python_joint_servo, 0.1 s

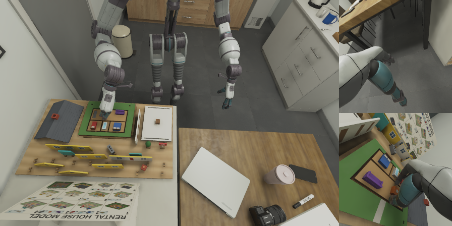R joints -14 30 6 125 -6 -74 23, 413 -471 803, -9 -38 -92, 96 -27 2, 26, tips 22 25 153, 22 89 155, 9 54 88. L joints -25 28 6 109 29 -46 7, 304 390 620, -14 -9 -99, -99 -3 15, 119, tips 22 14 152, 30 -130 154, 6 -130 154. Torso joints 555. Base. Camera 964 -267 1661, -49 17 -85, 20 98 8
right.servo_j([-0.242, 0.521, 0.098, 2.175, -0.104, -1.289, 0.399])
right.gripper.move(0.026)
right.move_thumb(0.022, 0.025, 0.153)
right.move_index(0.022, 0.089, 0.155)
right.move_middle(0.009, 0.054, 0.088)
left.servo_j([-0.438, 0.487, 0.107, 1.901, 0.507, -0.797, 0.113])
left.gripper.move(0.119)
left.move_thumb(0.022, 0.014, 0.152)
left.move_index(0.030, -0.130, 0.154)
left.move_middle(0.006, -0.130, 0.154)
torso.move(0.555)
base.move(0.000, 0.000, 0.000)

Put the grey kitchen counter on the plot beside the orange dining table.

right.servo_j([-0.238, 0.530, 0.108, 2.200, -0.089, -1.318, 0.390])
right.gripper.move(0.023)
right.move_thumb(0.022, 0.028, 0.153)
right.move_index(0.022, 0.087, 0.155)
right.move_middle(0.008, 0.054, 0.092)
